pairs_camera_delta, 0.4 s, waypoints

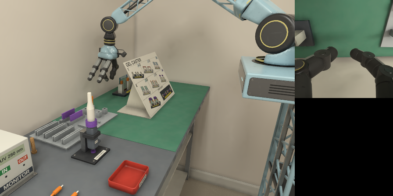R -213 -120 1225, -7 93 37, -46 30 -84, 22, tips 0 -24 176, 30 125 157, 0 22 178, -30 125 157. Base. Camera 468, 3 -94 -34

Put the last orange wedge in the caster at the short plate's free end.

position x=-65 y=+78 z=-131 rotation rx=-0.5 ry=+0.6 rz=+0.0 grip=+1 thumb thumb_x=+0 thumb_y=-1 thumb_z=+1 index index_x=+0 index_y=+0 index_z=+0 middle middle_x=+0 middle_y=+0 middle_z=+0 ring ring_x=+0 ring_y=+0 ring_z=+0 | base forward=+0 left=+0 turn_left=+0.0
